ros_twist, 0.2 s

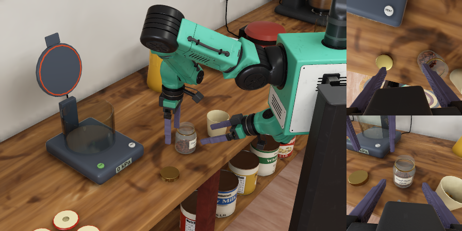R 296 257 88, 44 75 -50, 86 -50 1, 80. L 271 383 119, 0 -1 -100, 92 -40 0, 80. Camera -922 520 990, 82 -10 -56, -10 -99 2

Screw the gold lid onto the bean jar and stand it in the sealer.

right_twist: {linear: {x: 0.011, y: 0.024, z: -0.017}, angular: {x: 0.00, y: 0.00, z: 0.00}}
right_gripper: {position: 0.080}
left_twist: {linear: {x: -0.146, y: 0.071, z: -0.096}, angular: {x: 0.00, y: 0.00, z: 0.61}}
left_gripper: {position: 0.080}
